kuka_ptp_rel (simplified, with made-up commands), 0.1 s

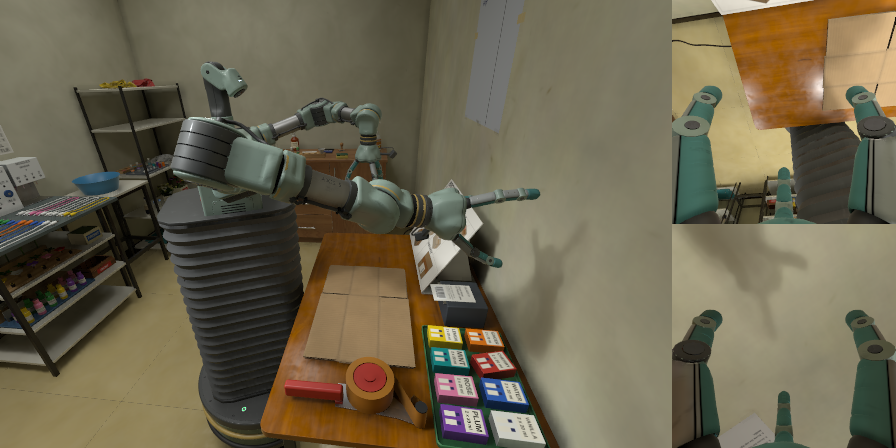R joints 13 115 -35 106 -30 -20 128, 523 -618 409, 97 -15 -19, 23 39 89, 142, tips 0 -82 147, 71 41 147, -71 41 147. L joints 107 11 -97 85 -107 107 -51, 501 -4 290, 0 0 -100, 0 -100 0, 142, tips 0 82 147, 71 -41 147, -71 -41 147. Torso joints 350. Base. Camera 93 -1038 662, 23 87 -44, 96 -27 -3

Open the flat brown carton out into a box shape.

R: PTP_REL {A1 2.96, A2 -0.71, A3 -2.50, A4 1.67, A5 -2.61, A6 5.66, A7 -2.41}
